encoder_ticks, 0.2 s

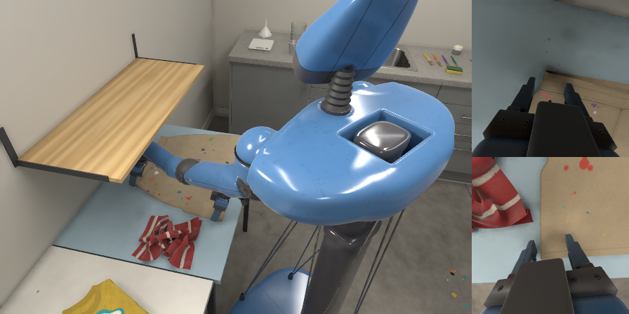R joints -52 12 108 -3 -102 8, 375 151 797, 22 21 -95, 69 -72 0, 60. L joints 5 56 32 -10 -73 34, 768 316 797, 24 19 -95, 61 -79 0, 60. Torso joints 567. Base. Camera -393 706 1851, 59 -51 -62, -64 -77 2
1451,2180,3282,2017,883,2136,60,2107,2682,2417,1932,1216,2437,60,567,0,0,2048

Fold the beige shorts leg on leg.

1449,2173,3279,2016,893,2139,60,2111,2693,2383,1932,1240,2438,60,566,0,0,2048
